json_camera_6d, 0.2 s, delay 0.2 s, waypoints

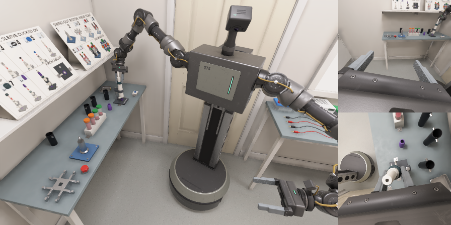R -384 -240 1340, -10 97 22, -99 -13 9, 34. L 325 289 627, -95 -3 30, 29 -40 87, 110. Base. Camera 828, 4 -79 -61
{"right": {"position": [-0.384, -0.240, 1.340], "rotation": [-0.119, 0.209, -0.971, -0.987, -0.127, 0.094], "gripper": 0.034}, "left": {"position": [0.325, 0.289, 0.627], "rotation": [-0.093, -0.917, -0.387, 0.288, -0.397, 0.871], "gripper": 0.110}, "base": [0.000, 0.000, 0.000]}

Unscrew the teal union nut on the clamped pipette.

{"right": {"position": [-0.385, -0.240, 1.340], "rotation": [-0.067, 0.216, -0.974, -0.995, -0.090, 0.048], "gripper": 0.050}, "left": {"position": [0.326, 0.289, 0.627], "rotation": [-0.093, -0.917, -0.387, 0.288, -0.397, 0.871], "gripper": 0.110}, "base": [0.000, 0.000, 0.000]}
